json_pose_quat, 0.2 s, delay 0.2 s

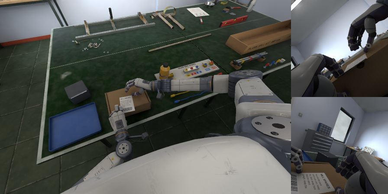R 537 -100 870, 17 68 -72, 59 52 62, 29, tips 5 28 122, 21 71 125, 4 72 125, -12 72 121, -27 74 110. L 453 -10 833, 75 -4 -66, -66 3 -75, 36, tips 15 -21 124, 24 -71 125, 7 -73 125, -10 -40 66, -21 -39 59. Base. Camera 115 -27 1425, 53 -22 -82, -38 -93 0
{"right": {"position": [0.537, -0.100, 0.870], "rotation": [0.042, -0.320, -0.870, -0.373], "gripper": 0.029, "thumb": [0.005, 0.028, 0.122], "index": [0.021, 0.071, 0.125], "middle": [0.004, 0.072, 0.125], "ring": [-0.012, 0.072, 0.121], "little": [-0.027, 0.074, 0.110]}, "left": {"position": [0.453, -0.010, 0.833], "rotation": [0.283, -0.627, 0.661, -0.300], "gripper": 0.036, "thumb": [0.015, -0.021, 0.124], "index": [0.024, -0.071, 0.125], "middle": [0.007, -0.073, 0.125], "ring": [-0.010, -0.040, 0.066], "little": [-0.021, -0.039, 0.059]}, "base": [0.000, 0.000, 0.000]}

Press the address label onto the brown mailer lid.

{"right": {"position": [0.509, -0.103, 0.865], "rotation": [0.045, -0.321, -0.870, -0.372], "gripper": 0.044, "thumb": [0.011, 0.012, 0.125], "index": [0.021, 0.072, 0.125]}, "left": {"position": [0.452, -0.010, 0.827], "rotation": [0.279, -0.629, 0.664, -0.294], "gripper": 0.021, "index": [0.024, -0.068, 0.124], "middle": [0.006, -0.064, 0.123]}}
